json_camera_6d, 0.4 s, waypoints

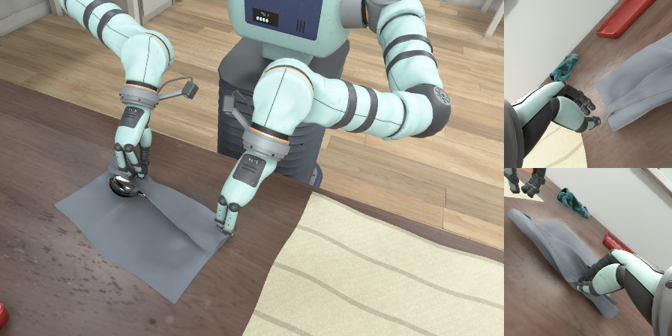R -197 7 669, 2 83 55, -35 52 -78, 0, tips 13 30 106, 17 42 105, 3 40 106. L -31 76 568, -16 69 71, 37 -62 69, 13, tips 13 -27 105, 18 -52 106, 4 -53 105. Base. Camera 519, 9 -71 -70
{"right": {"position": [-0.197, 0.007, 0.669], "rotation": [0.937, 0.181, -0.300, -0.350, 0.525, -0.776], "gripper": 0.000, "thumb": [0.013, 0.030, 0.106], "index": [0.017, 0.042, 0.105], "middle": [0.003, 0.040, 0.106]}, "left": {"position": [-0.031, 0.076, 0.568], "rotation": [-0.914, -0.372, 0.159, 0.374, -0.625, 0.685], "gripper": 0.013, "thumb": [0.013, -0.027, 0.105], "index": [0.018, -0.052, 0.106], "middle": [0.004, -0.053, 0.105]}, "base": [0.000, 0.000, 0.000]}

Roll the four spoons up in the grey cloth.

{"right": {"position": [-0.199, 0.004, 0.675], "rotation": [0.934, 0.223, -0.281, -0.358, 0.553, -0.752], "gripper": 0.015, "thumb": [0.013, 0.026, 0.104], "index": [0.018, 0.055, 0.106], "middle": [0.003, 0.053, 0.105]}, "left": {"position": [-0.039, 0.076, 0.569], "rotation": [-0.918, -0.354, 0.178, 0.374, -0.624, 0.687], "gripper": 0.012, "thumb": [0.013, -0.027, 0.104], "index": [0.018, -0.052, 0.106], "middle": [0.004, -0.053, 0.105]}, "base": [0.000, 0.000, 0.000]}
